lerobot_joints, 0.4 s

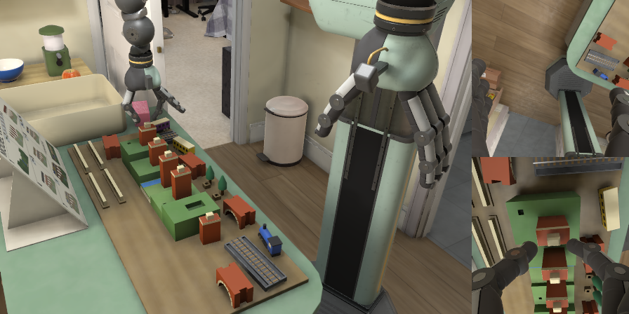R joints 87 87 -113 115 -66 -11 -45, 353 -468 160, 2 0 -100, -94 34 -2, 31, tips 0 -23 145, 23 101 130, 0 25 148, -23 100 132. L joints 133 32 -132 95 -72 34 -126, 562 252 444, 0 0 -100, 0 -100 0, 126, tips 0 76 145, 23 -74 147, 0 -74 147, -23 -74 147. Torso joints 886. Base. Camera 1055 432 729, -66 -54 -53, -65 76 2
{"right_j1.pos": 87.4, "right_j2.pos": 87.2, "right_j3.pos": -113.1, "right_j4.pos": 115.0, "right_j5.pos": -65.7, "right_j6.pos": -11.4, "right_j7.pos": -44.7, "right_grip.pos": 25, "right_thumb_x.pos": 0.0, "right_thumb_y.pos": -23.3, "right_thumb_z.pos": 145.1, "right_index_x.pos": 23.0, "right_index_y.pos": 101.4, "right_index_z.pos": 130.2, "right_middle_x.pos": 0.0, "right_middle_y.pos": 25.4, "right_middle_z.pos": 147.6, "right_ring_x.pos": -23.0, "right_ring_y.pos": 99.5, "right_ring_z.pos": 132.0, "left_j1.pos": 133.5, "left_j2.pos": 32.2, "left_j3.pos": -131.7, "left_j4.pos": 94.6, "left_j5.pos": -72.1, "left_j6.pos": 34.2, "left_j7.pos": -125.6, "left_grip.pos": 100, "left_thumb_x.pos": 0.0, "left_thumb_y.pos": 75.7, "left_thumb_z.pos": 144.9, "left_index_x.pos": 23.0, "left_index_y.pos": -74.1, "left_index_z.pos": 146.5, "left_middle_x.pos": 0.0, "left_middle_y.pos": -74.1, "left_middle_z.pos": 146.5, "left_ring_x.pos": -23.0, "left_ring_y.pos": -74.1, "left_ring_z.pos": 146.5, "t1.pos": 886.3, "forward.pos": 0.0, "left.pos": 0.0, "turn_left.pos": 0.0}

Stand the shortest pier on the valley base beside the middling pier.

{"right_j1.pos": 88.1, "right_j2.pos": 87.7, "right_j3.pos": -112.2, "right_j4.pos": 115.7, "right_j5.pos": -67.3, "right_j6.pos": -11.0, "right_j7.pos": -44.3, "right_grip.pos": 22, "right_thumb_x.pos": 0.0, "right_thumb_y.pos": -23.5, "right_thumb_z.pos": 145.1, "right_index_x.pos": 23.0, "right_index_y.pos": 101.7, "right_index_z.pos": 130.0, "right_middle_x.pos": 0.0, "right_middle_y.pos": 22.5, "right_middle_z.pos": 147.2, "right_ring_x.pos": -23.0, "right_ring_y.pos": 103.3, "right_ring_z.pos": 128.3, "left_j1.pos": 133.4, "left_j2.pos": 32.2, "left_j3.pos": -131.7, "left_j4.pos": 94.5, "left_j5.pos": -72.0, "left_j6.pos": 34.2, "left_j7.pos": -125.6, "left_grip.pos": 100, "left_thumb_x.pos": 0.0, "left_thumb_y.pos": 75.8, "left_thumb_z.pos": 144.9, "left_index_x.pos": 23.0, "left_index_y.pos": -74.1, "left_index_z.pos": 146.5, "left_middle_x.pos": 0.0, "left_middle_y.pos": -74.1, "left_middle_z.pos": 146.5, "left_ring_x.pos": -23.0, "left_ring_y.pos": -74.1, "left_ring_z.pos": 146.5, "t1.pos": 886.3, "forward.pos": 0.2, "left.pos": -0.1, "turn_left.pos": 0.0}
